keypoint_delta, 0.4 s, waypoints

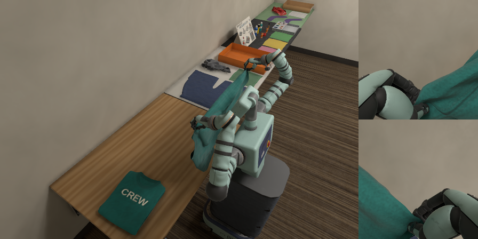R 435 776 1300, -28 94 19, -78 -34 53, 0, tips 15 38 102, 19 49 105, 7 47 105. L 81 776 774, -28 94 19, 78 34 -52, 0, tips 14 -37 102, 17 -49 105, 5 -47 104. Base. Camera 1302, 0 68 73, 100 0 0

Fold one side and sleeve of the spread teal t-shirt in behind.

R499500501499499500499499500t504530479i497473485m498488493 L499500501t504469479i499527485m499511494 B500500500
